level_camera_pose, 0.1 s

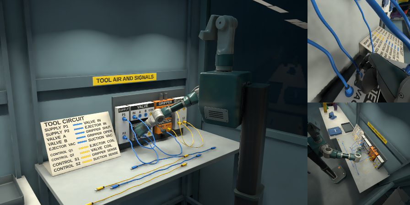R -103 574 1581, -36 67 65, -72 24 -65, 3, tips 16 34 107, 18 58 109, 6 45 63, -10 43 56, -22 42 51. Base. Camera 661, 0 21 98, 100 -1 0
R474644645464567565428524435003t500500500i500500500m500500500r500500500l500500500 B500500500

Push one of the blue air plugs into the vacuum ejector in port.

R475642644464567565428524435005t500499500i500501500r500500499
